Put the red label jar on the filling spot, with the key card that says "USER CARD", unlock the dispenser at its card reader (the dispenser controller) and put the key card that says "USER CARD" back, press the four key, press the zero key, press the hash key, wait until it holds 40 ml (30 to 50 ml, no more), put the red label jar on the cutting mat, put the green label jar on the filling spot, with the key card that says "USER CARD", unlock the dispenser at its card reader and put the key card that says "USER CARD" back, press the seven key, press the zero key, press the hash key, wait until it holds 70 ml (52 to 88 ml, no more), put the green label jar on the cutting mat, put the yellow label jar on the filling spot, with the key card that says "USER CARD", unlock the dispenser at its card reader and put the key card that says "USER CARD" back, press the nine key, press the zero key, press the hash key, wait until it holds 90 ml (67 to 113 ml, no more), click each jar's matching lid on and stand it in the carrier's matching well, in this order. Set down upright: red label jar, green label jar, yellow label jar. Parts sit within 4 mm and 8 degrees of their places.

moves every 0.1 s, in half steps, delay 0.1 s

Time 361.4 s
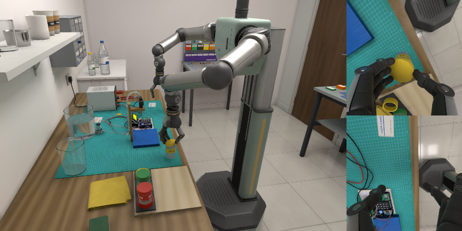C525 R479644636500600500599500516080t500450645i523602629m500548646r477602630e519547693 L501655500500600501591501458044t500526642i523472647m500465647r477469647e540555445

hold
L499490497
L499482495e496484500
L487478479500496500500t500465483r500525491
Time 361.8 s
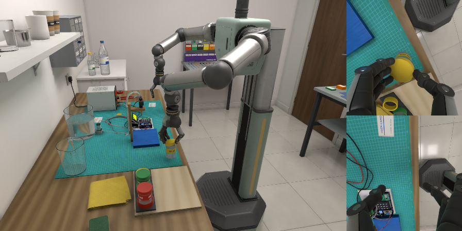C525 R479644636500600500599500516080t500450645i523602629m500548646r477602630e519547692 L500654499500600501591500458044t500526642i523472647m500465647r477469647e540554444

L473478459500492500500
L458478437500490500500
L446478422500488500500
L439480414500486500500
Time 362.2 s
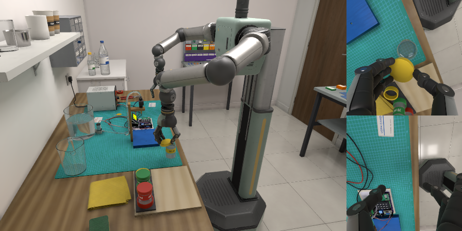C525 R479644636500600500599500516080t500450645i523602629m500548646r477602630e519547692 L493649489500600501593500463044t500526642i523472647m500465647r477469647e541550442

L440484412500484500500
L440490412500484500500
L439496414499486502500
L444500421499488502500
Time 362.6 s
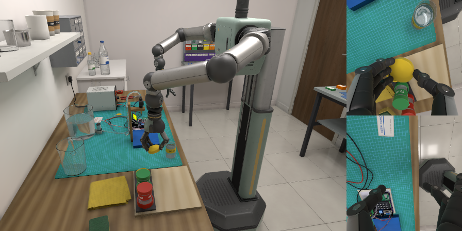C525 R479644636500600500599500516080t500450645i523602629m500548646r477602630e519547692 L480647470500600501597500474044t500526642i523472647m500465647r477469647e542548441

L452502431499488502500
L466500448500490500500
L480500467
L491498483497498501500
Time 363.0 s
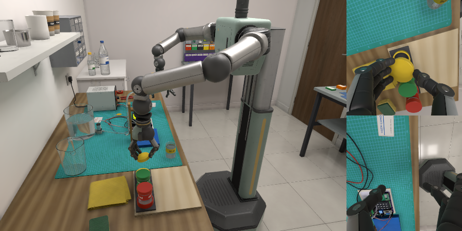C525 R479644636500600500599500516080t500450645i523602629m500548646r477602630e519547692 L470647456500600501598500482044t500526642i523472647m500465647r477469647e538548445

hold
hold
hold
L513502501501502503500e507496492
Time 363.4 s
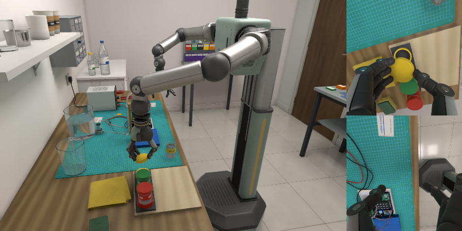C525 R479644636500600500599500516080t500450645i523602629m500548646r477602630e519547693 L470647455500600500598500482044t500526642i523472647m500465647r477469647e537548445

L530506504501504505500e527498477
L553512508503508511500e557504457
L576520509504512514500e579508447
L591536511504514516500e591510446
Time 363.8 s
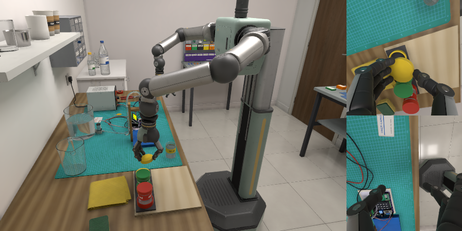C525 R479644636500600500599500516080t500450645i523602629m500548646r477602630e519547693 L477649456495600501597506478044t500526642i523472647m500465647r477469647e544547440

L594550513504514516500
L585562512505514515500
L570570511505510512500
L547564506502506508500
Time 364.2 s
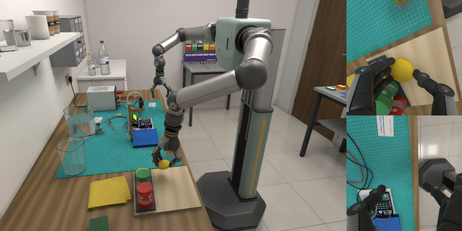C525 R479644636500600500599500516080t500450645i523602629m500548646r477602630e519547692 L497663460483598506593518468044t500526642i523472647m500465647r477469647e566551429

L525550505501504505500
L512536503
L506524501t500473489i500518494m500524494r500520494
L502510501t500490498i500506499m500508499r500507499
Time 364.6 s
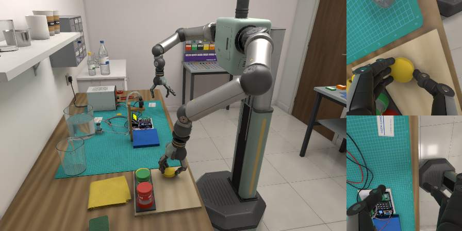C525 R479644636500600500599500516080t500450645i523602629m500548646r477602630e519547692 L501671460481598507592520466044t500526642i523472647m500465647r477469647e568554429

L502502501t500501500i500499500m500499500r500499500
hold
Lt500501500i500499500m500499500r500499500
Lt500501500i500499500m500499500r500499500
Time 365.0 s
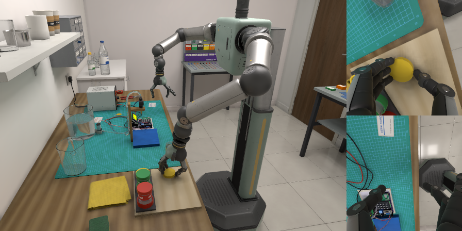C525 R479644636500600500599500516080t500450645i523602629m500548646r477602630e519547692 L501672460481598507592520466047t500528642i523470647m500463647r477468647e568555430

Lt500503500i500497500m500496500r500497500
Lt500509501i500490500m500492500r500492500
Lt500517502i500485499m500488499r500488499
Lt500520502i500489499m500492499r500492499
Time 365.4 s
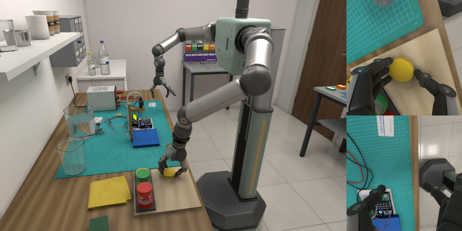C525 R479644636500600500599500516080t500450645i523602629m500548646r477602630e519547692 L500672460481598507592520466054t500530642i523465647m500458647r477463647e568555430

Lt500521502i500495500m500497500
Lt500520501m500502500
Lt500519501m500503500
Lt500518501m500504500
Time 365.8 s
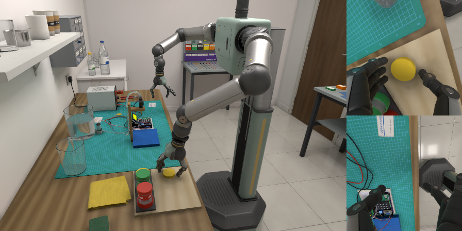C525 R479644636500600500599500516080t500450645i523602629m500548646r477602630e519547692 L499671461481598507592520466069t500541644i523457646m500454647r477457646e567555430

Lt500517500
Lt500517500
hold
hold
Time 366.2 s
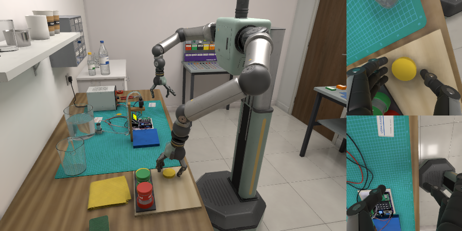C525 R479644636500600500599500516080t500450645i523602629m500548646r477602630e519547692 L499671461481598507592520466069t500544645i523457647m500457647r477457646e567555430

L509510496499500495500
L505510499498500492500
L499506502495500488500
L496506502494500483500
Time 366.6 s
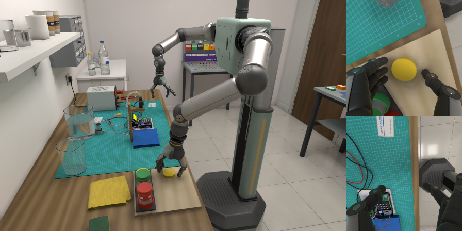C525 R479644636500600500599500516080t500450645i523602629m500548646r477602630e519547692 L499671461487599505593514466076t500551645i523457647m500457647r477457646e563555431

L494504503496500484500t500508499
L494502503496500486500t500501500i500502500m500502500r500502500
L496502502494500490500t500490500i500505500m500505500r500506500
L500502504495500493500t500485500i500509500m500508500r500509500e467500518
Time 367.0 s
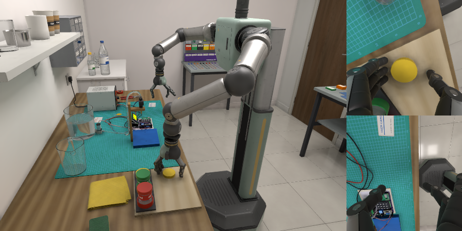C525 R479644636500600500599500516080t500450645i523602629m500548646r477602630e519547692 L498672461497600502594503466082t500557645i523458647m500458647r477458646e556557435

Lt500483500i500511500m500511500r500511500
Lt500487500i500512500m500512500r500511500
L501498498500500500500t500489500i500505500m500505500r500505500
Lt500490500i500505500m500505500r500505500
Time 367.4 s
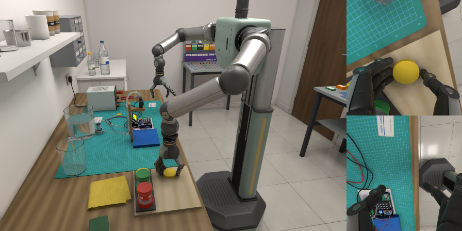C525 R479644636500600500599500516080t500450645i523602629m500548646r477602630e519547692 L498672461500600500594500466055t500541645i523470647m500469647r477470646e553557436

Lt500498500i500501500m500503499r500501500
Lt500493499i500504499m500508498r500504499
L502498501t500486497i500507498m500512497r500506498
L502488504t500483496i500508498m500513497r500507498
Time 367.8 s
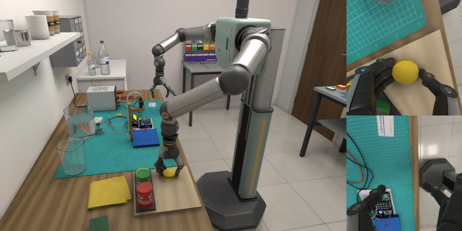C525 R479644636500600500599500516080t500450645i523602629m500548646r477602630e519547692 L498672461500600500594500466053t500538645i523474646m500468647r477473646e552556437

L502474508t500482497i500507499m500515497r500508499
L503458527500502500500t500483497i500505499m500516497r500509499
L506446550500504500500
L507434568500506500500
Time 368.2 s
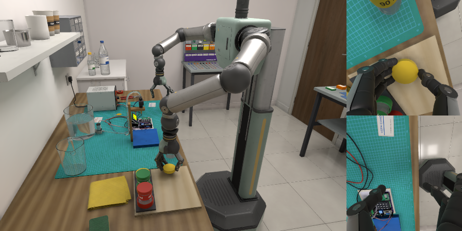C525 R479644636500600500599500516080t500450645i523602629m500548646r477602630e519547692 L498666465500600500594500465052t500537645i523477645m500468647r477473646e553555436

L507432580498506499500
L507444592501506498500
L507460599501506498500e450492531
L508476595500506500500
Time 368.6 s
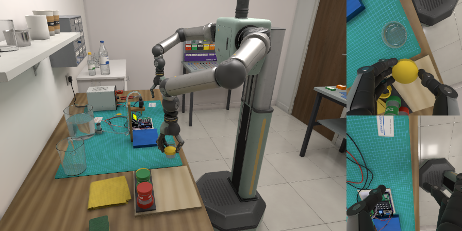C525 R479644636500600500599500516080t500450645i523602629m500548646r477602630e519547692 L499653483500600500592500461052t500537645i523477645m500468647r477474646e549551437

L507490585500506500500
L506498561
L504498537
L504498516
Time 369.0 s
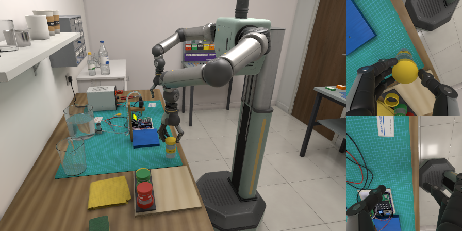C525 R479644636500600500599500516080t500450645i523602629m500548646r477602630e519547692 L499651499500600500591500458052t500537645i523477645m500468647r477474646e540552444

hold
hold
hold
L501510498
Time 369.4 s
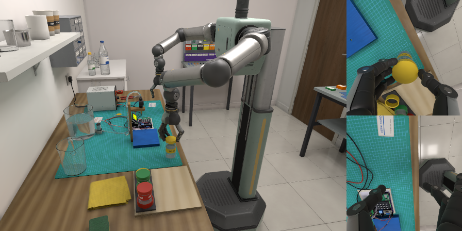C525 R479644636500600500599500516080t500450645i523602629m500548646r477602630e519547692 L500651500500600500591500458052t500537645i523477645m500468647r477474646e538553445

L500520500
L502522501499502502500
L501520498
L501518498
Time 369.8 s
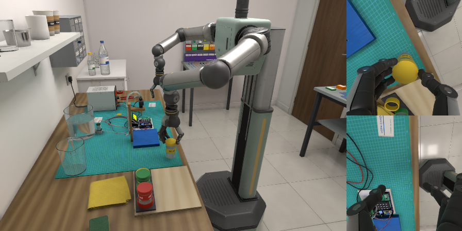C525 R479644636500600500599500516080t500450645i523602629m500548646r477602630e519547692 L499656501499600500590501457052t500537645i523477645m500468647r477474646e538555446

L503518499
L503518499
L503516499
hold
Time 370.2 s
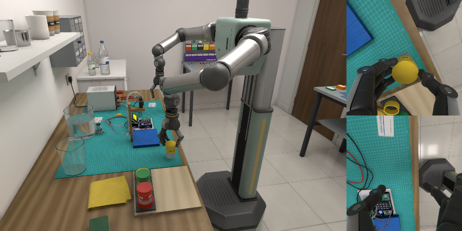C525 R479644636500600500599500516080t500450645i523602629m500548646r477602630e519547692 L499659501499600500590501457052t500538645i523478645m500468647r477474646e538556447

L503510499
hold
hold
L503516499t500478495i500506499m500518496r500510497
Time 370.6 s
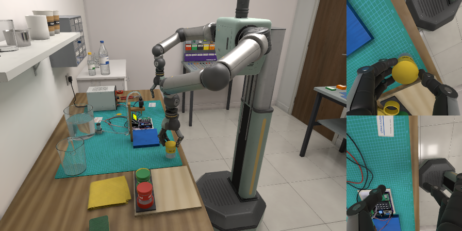C525 R479644636500600500599500516080t500450645i523602629m500548646r477602630e519547692 L499659501499600500590501457052t500538645i523478645m500468647r477474646e538557447

L503522499t500465488i500512496m500525493r500516495
L503526499t500458484i500516495m500526493r500520494
L505528499t500458483
L505528499
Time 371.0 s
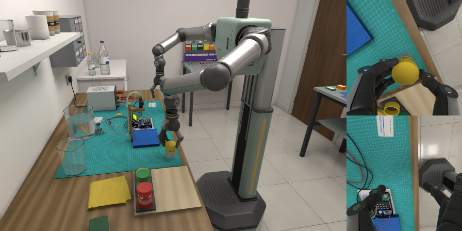C525 R479644636500600500599500516080t500450645i523602629m500548646r477602630e519547692 L499660501498600499590501457051t500537644i523480644m500469646r477476645e538557447

L504526498
L503518499501500498500
L504508500
L505494499
